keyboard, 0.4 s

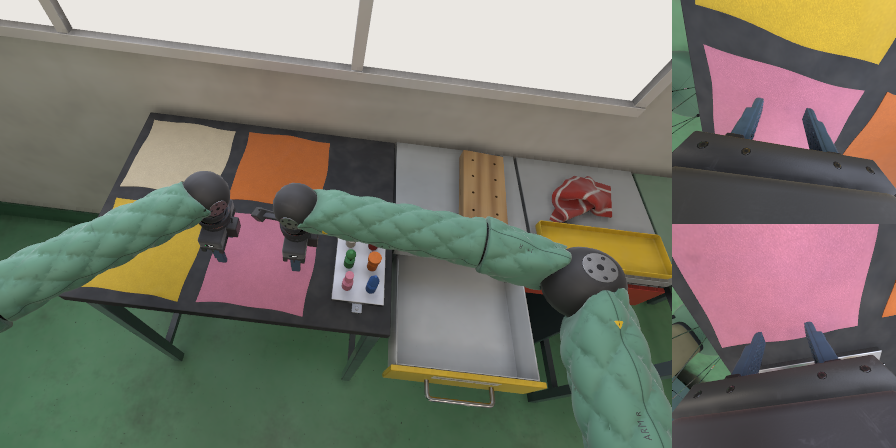R -30 803 389, 0 100 0, 9 0 100, 56. L -201 801 405, 0 100 -1, 9 1 100, 56. Base. Camera 1709, 6 86 51, 100 -7 0

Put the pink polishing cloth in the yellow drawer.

R> a1 f26 s1 L> d1 f28 w2
